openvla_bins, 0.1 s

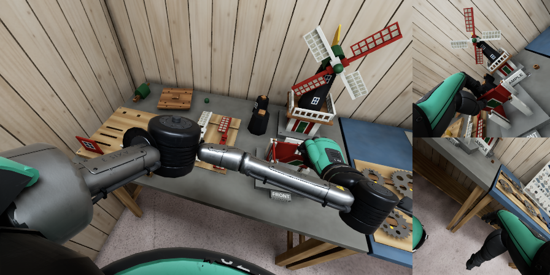R 464 507 430, 0 64 77, 29 -73 61, 96, tips 15 -12 123, 21 106 124, 4 106 125, -13 107 122, -28 104 102. L 276 57 496, -6 23 97, -23 94 -24, 1, tips 15 -38 124, 24 -53 125, 6 -53 125, -10 -42 56, -22 -41 51. Base. Head 17 49. Camera 1455, 0 -65 -76

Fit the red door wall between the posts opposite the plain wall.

128 128 128 128 128 128 255 128 128 128 128 128 128 128 128 128 128 128 128 128 128 128 128 129 129 128 128 128 1 128 128 128 128 128 128 128 128 128 128 128 128 128 128 128 128 128 128 128 128
